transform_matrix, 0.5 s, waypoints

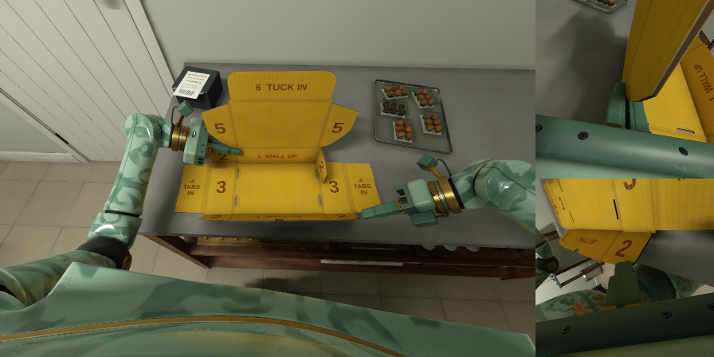R 353 -185 76, -10 73 -67, 13 -66 -74, 0. L 489 142 65, 14 -93 -35, -99 -15 1, 2. Base. Head 8 61. Camera 154 9 535, 48 7 -87, 14 -99 0
right matrix: 0.986 0.133 -0.101 0.353 0.164 -0.662 0.731 -0.185 0.030 -0.738 -0.674 0.076; gripper: 0.000
left matrix: 0.062 -0.989 0.136 0.489 -0.344 -0.149 -0.927 0.142 0.937 0.010 -0.349 0.065; gripper: 0.002
base: 0.000 0.000 0.000
head: 0.141 1.061

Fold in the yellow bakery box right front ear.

right matrix: 0.985 0.118 -0.126 0.315 0.173 -0.657 0.734 -0.173 0.004 -0.745 -0.667 0.035
left matrix: 0.061 -0.989 0.137 0.489 -0.350 -0.149 -0.925 0.140 0.935 0.008 -0.356 0.057; gripper: 0.000
